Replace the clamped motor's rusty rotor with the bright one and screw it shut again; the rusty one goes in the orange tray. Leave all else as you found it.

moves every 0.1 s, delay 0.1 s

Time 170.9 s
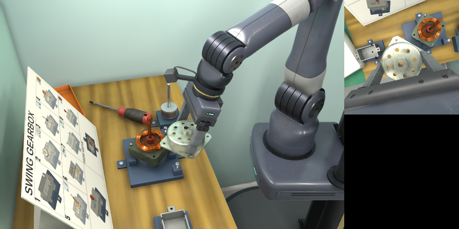C540 R507655412467594493477499597089e588576469

R517538483
R509547492
R503552498
R500551501
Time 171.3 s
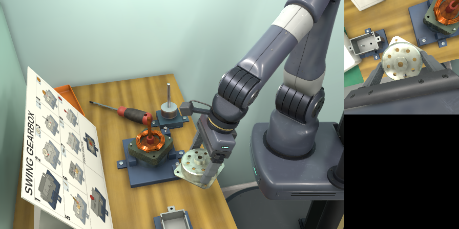C540 R513673405467594493477499597089e584576465

R500547501
R500536501
R500525501
R501512501
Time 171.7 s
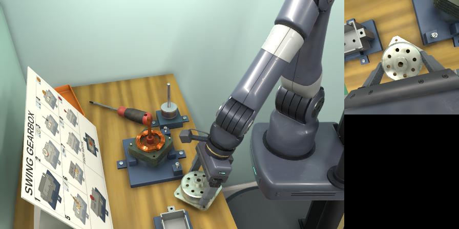C540 R513692405467594493477500597089e576578456

hold
hold
R500499501
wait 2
R500500501
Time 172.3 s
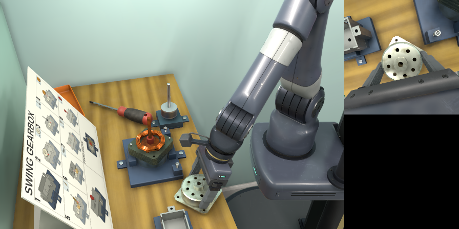C540 R513693405467594493477500597089e574579454

R500502501
R500504501
R500504501
R500502501
R500502500
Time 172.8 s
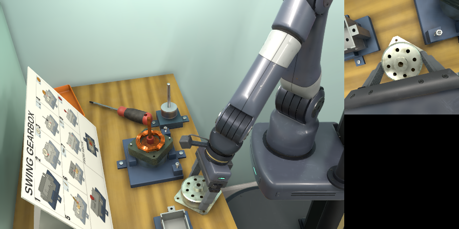C540 R513695405467594493477500597089e573579453

R500502500
R500499502
R500499502
hold
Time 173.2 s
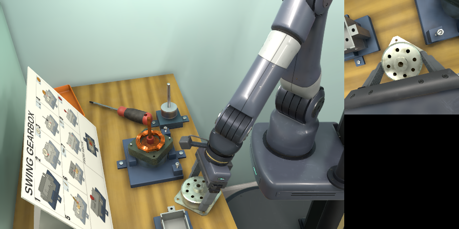C540 R513695405467594492477500597089e573579453

hold
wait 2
R500499500500500500512
hold
hold
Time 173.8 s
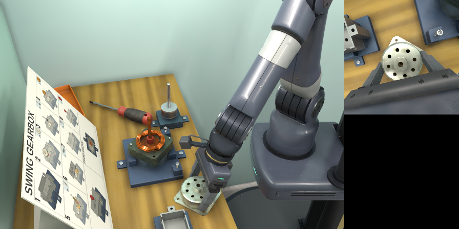C540 R513695405467594493477500597089e573579453

R501500501
R501498501
R500490501
R500480501
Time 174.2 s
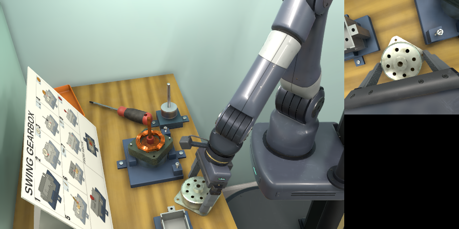C540 R513695405467594493477500597101e573579453

R500470503
R498463506500500500460
R492466514500500500460
R485474524500500500460
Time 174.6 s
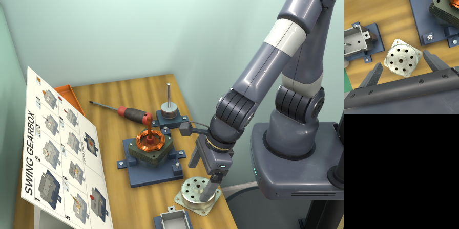C540 R513683406467594493477500597098e579577460

R479477533500500500460
R476478538500500500464
R474480539
R472483540
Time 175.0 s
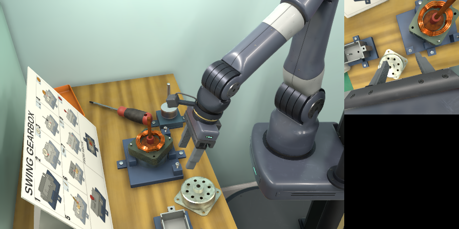C540 R504672419467594492477500597062e584576467

R470489537
R469495532
R473499524
R481501516
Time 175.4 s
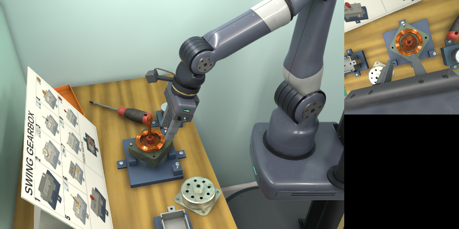C540 R491667434467594492477500597044e582576467

R491501508
R497500503
hold
hold
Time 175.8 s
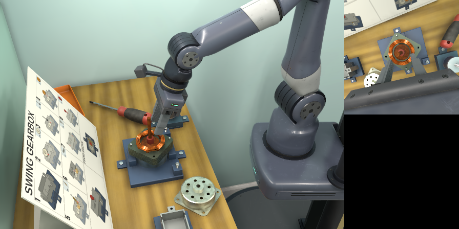C540 R486668439467594493477500597044e579577467

R497505499500500500484
R492511498
R490514498
R491514499
R494512499
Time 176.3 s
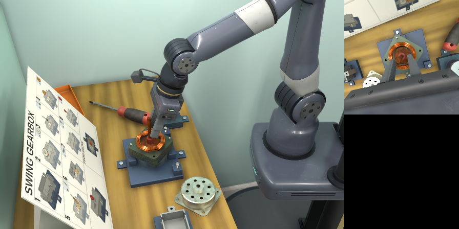C540 R483672438467594493477500597028e574578465

R497511500
R500510500
R500509501
R500505501
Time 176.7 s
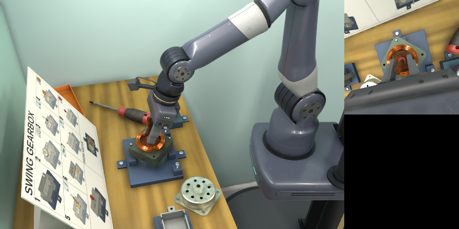C540 R481677437467594493477500597028e570578464

hold
hold
R501499500500500500484
hold
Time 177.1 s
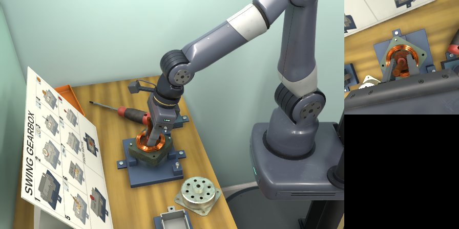C540 R481678437467594493477500597028e569579464

hold
hold
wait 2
R500489501
R500476501
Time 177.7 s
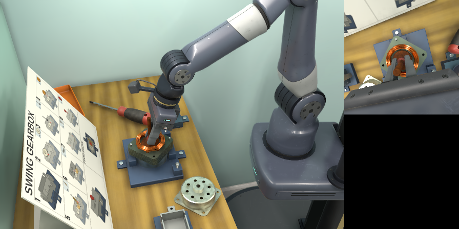C540 R481678437467594493477500597018e570579464

R501462501
R501454501
R500450501
R500453501
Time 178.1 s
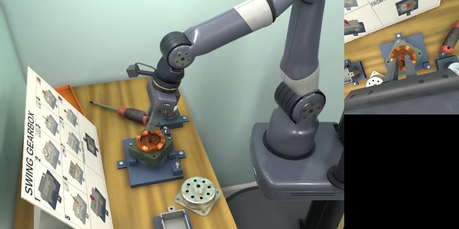C540 R481664437467594493477500597018e576577466

R502466506
R505479514
R508490527
R512498539
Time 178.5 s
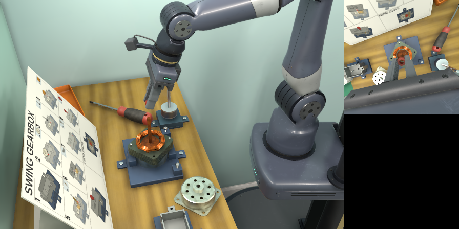C540 R482648440467594493477500597018e582577468

R515502548
R516502551500500500500
R516502553
R516503551
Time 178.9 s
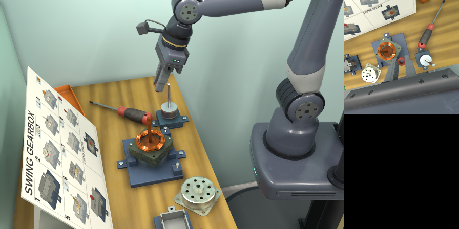C540 R488648459466594492477500597018e590576470

R513507542
R510513531
R506517518
R502519508500500500500
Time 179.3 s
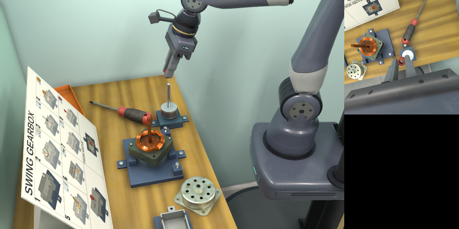C540 R493651478467594492477500597018e594576469

R500513502
hold
hold
hold
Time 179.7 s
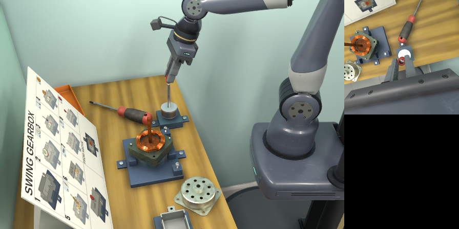C540 R494657480467594492477500597018e593576469

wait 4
R499501500
R498503501
R497504501
R498504501
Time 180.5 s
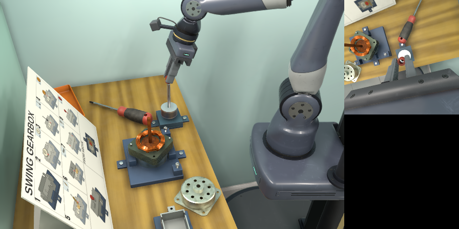C540 R493657480467594492477500597018e592576470

R500504500
R501505500
R500505500
R500504501
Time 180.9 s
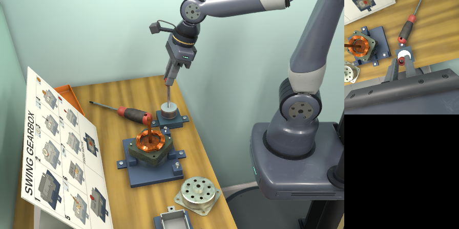C540 R493660480467594492477500597018e591576470

R500503501
R500502500
hold
hold
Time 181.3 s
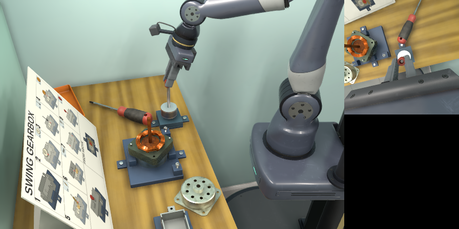C540 R493661480467594492477500597018e590576470

R501507501
R501516501
R500522500
R500525500
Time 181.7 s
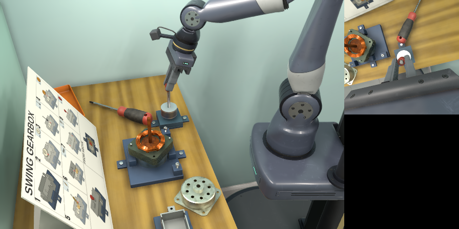C540 R493665480467594492477500597018e589576470

R500526500
R500526501
R500520500
R500513500
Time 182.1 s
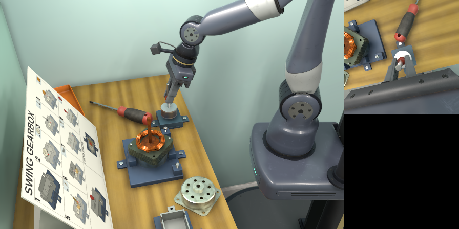C540 R493677480467594492477500597018e584576471

R500510500
R500508501
hold
hold
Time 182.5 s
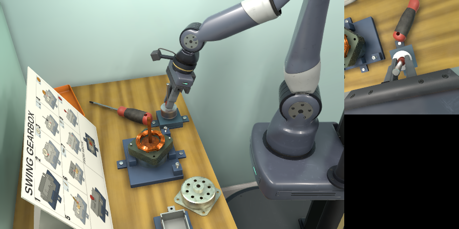C540 R493681480467594492477500597018e581577472

R500500500
hold
R500500500500500500512
hold
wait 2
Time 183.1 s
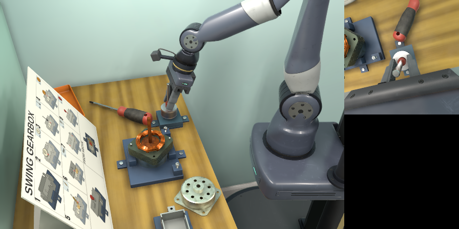C540 R493681480467594492477500597030e580577472

R501498501
R507492502
R513484503
R519477504
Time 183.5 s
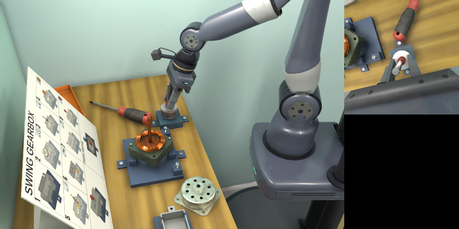C540 R494679480467594492477500597030e582576472

R521473503500499501500
R516477497499498503500
R507483489497497506500
R497491480495495509500
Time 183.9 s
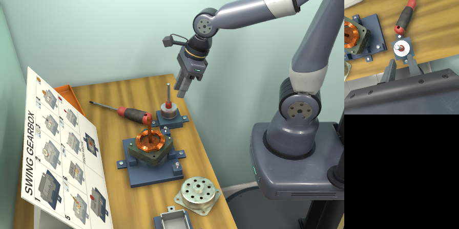C540 R501669481464593491476500597030e596576469

R490495473494493512500
R486497469494493514500
R485498467494493515500
R485498466493492515500
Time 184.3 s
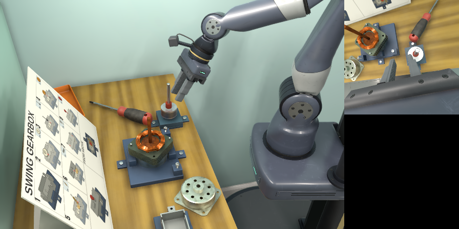C540 R498666470451585481467502594030e601577468

R486497467493492515500
R486496467493492515500
R486496467493492515500
R486497468493492515500
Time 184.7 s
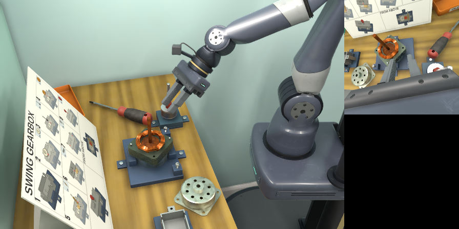C540 R492665455437570467456503590030e599577469

R486498470494493514500
R486500474495494511500
R486504480497496508500
R484509484498498505500
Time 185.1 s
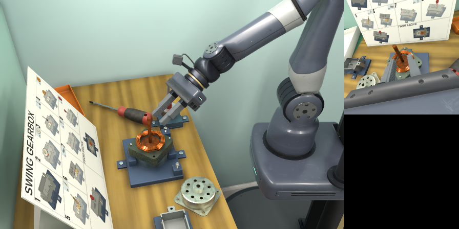C540 R487665442429554455447501585030e591576470

R484511488
R485512490
R488511492500500501500
R493506496
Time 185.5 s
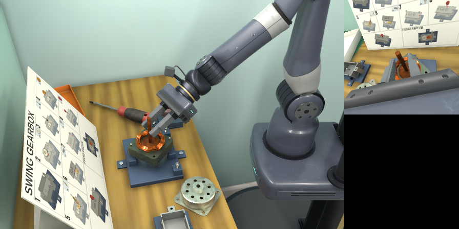C540 R480670436428551453445500584030e579577469

hold
hold
R501499501500500500470
hold
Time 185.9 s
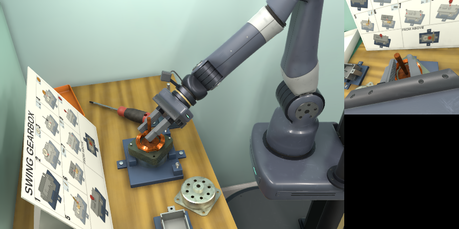C540 R478671435427550453445499584030e575577469

hold
hold
hold
hold
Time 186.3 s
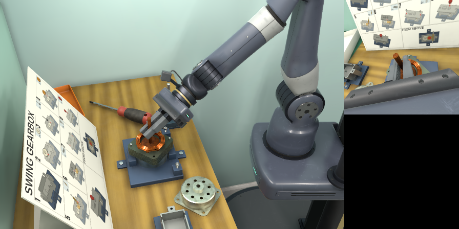C540 R478671435427550453445499584009e575577469

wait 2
R501492500
R501482500
R501469500499499500500
R501461500
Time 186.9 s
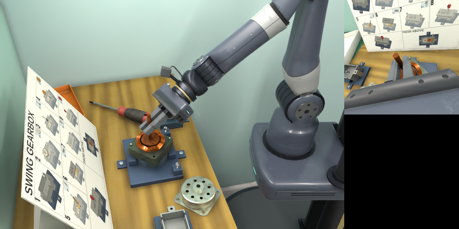C540 R478667435428550453445499584009e579577469

R500460502501500500500
R497466504502499500500
R491478508505497500500
R486490512508495499500
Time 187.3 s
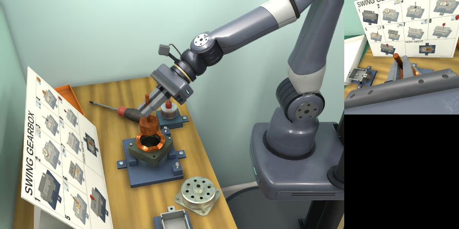C540 R477651436429551452444498583009e590576470

R480497516512494499500
R476500519514492499500
R475501521515491499500
R474501523515491499500
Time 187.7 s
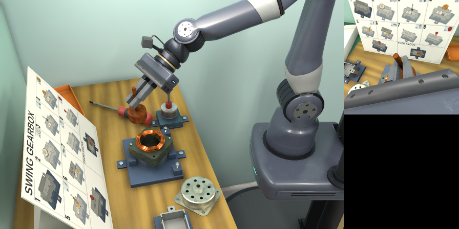C540 R468650443435561455435485574009e584576470

R475501522515492500500
R475501522515492500500
R475501522515491499500
R474501523515491499500
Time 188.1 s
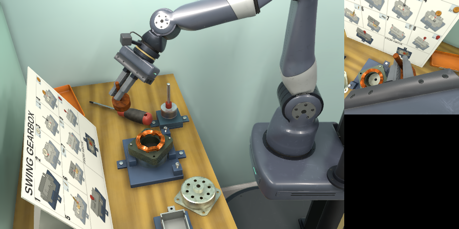C540 R457651452441571462426470560009e572578471

R473502523516491499500
R473502522515491499500
R473503523515491500500
R473504524515491500500
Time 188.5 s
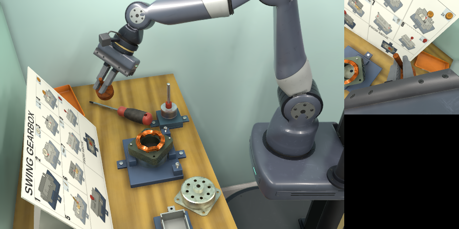C540 R444653462447580471418460541009e559582473

R472505525516491499500
R471506525516492499500
R471506525515492500500
R471506525515491500500
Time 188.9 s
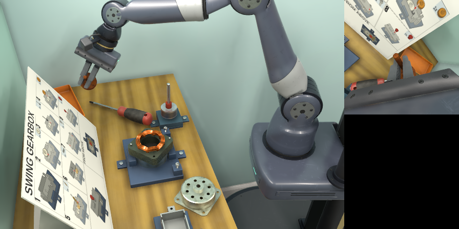C540 R431656472451586484413454519009e545588475

R470507526515491499500
R470507525515491499500
R470507525516491500500
R471508525516492500500
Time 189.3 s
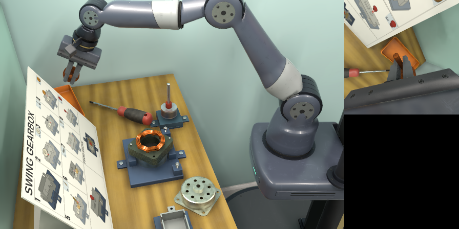C540 R418660483454589497411454496009e531598477

R473513523516491500500
R476519520515491500500
R481527516515492500500
R487532512514492500500
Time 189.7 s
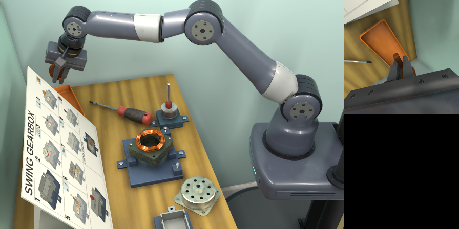C540 R406668492454588511413458475009e519610478

R494529507510494500500
R499520502506497500500
R501510500
R501502500502499501500
